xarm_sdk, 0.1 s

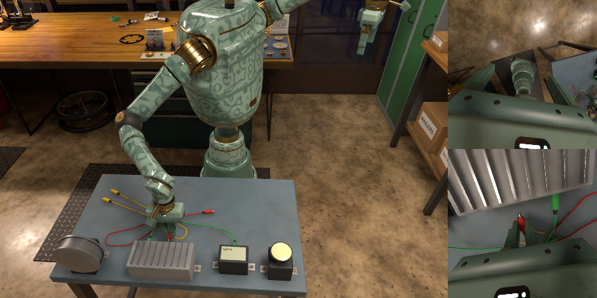R 200 -630 48, 9 -12 -99, -87 -49 -2, 12. L 511 133 477, 0 0 -100, 0 -100 0, 110. Base. Camera 723 -1021 937, -45 61 -65, 83 56 -4
right.set_servo_cartesian([200.4, -630.2, 48.2, -179.0, -8.6, -60.6])
right.set_gripper_position(96)
left.set_servo_cartesian([511.3, 133.0, 477.5, 179.9, -0.2, 0.0])
left.set_gripper_position(850)
base.move(0.0, 0.0, 0.0)

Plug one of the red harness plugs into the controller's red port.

right.set_servo_cartesian([200.7, -634.6, 49.4, -179.0, -8.6, -60.6])
right.set_gripper_position(3)
left.set_servo_cartesian([511.2, 133.0, 477.5, 179.9, -0.2, 0.0])
